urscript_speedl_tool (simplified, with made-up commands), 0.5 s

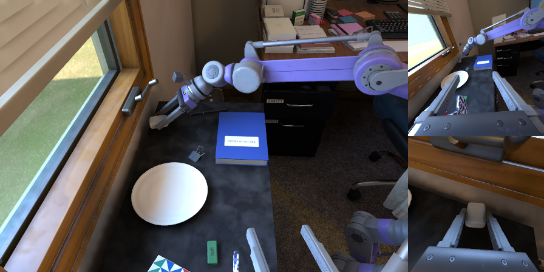R -174 591 718, -80 58 -16, -19 0 98, 45. L 100 427 223, -14 23 96, 98 14 11, 80. Camera 632, -3 68 73, 100 5 0

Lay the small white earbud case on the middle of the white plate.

right: speedl(in_tool([0.033, -0.033, -0.022, 0.00, 0.00, 0.00]), a=5)
right: rq_move(128)
left: speedl(in_tool([0.000, 0.000, 0.000, 0.00, 0.00, 0.00]), a=5)
left: rq_move(0)
